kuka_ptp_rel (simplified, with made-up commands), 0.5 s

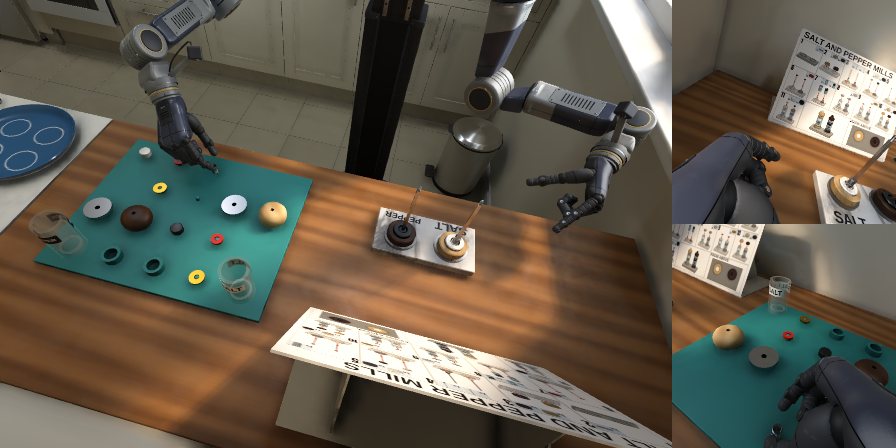R joints 90 48 -86 85 86 -64 -20, 444 -314 904, -12 45 -88, 97 25 0, 16, tips 15 26 125, 15 69 126, 6 44 74, -10 40 66, -22 39 59. L joints 79 15 -18 84 71 -93 -11, 403 390 951, 30 -81 -50, -94 -34 0, 72, tips 15 12 123, 15 -106 124, 6 -44 74, -10 -40 66, -22 -39 59. Torso joints 651. Base. Camera 928 48 1463, -57 -8 -82, -24 97 7

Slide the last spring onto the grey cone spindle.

R: PTP_REL {A1 -0.36, A2 -2.15, A3 -0.55, A4 -3.13, A5 -0.59, A6 1.27, A7 -3.27}
L: GRIP(71.8)
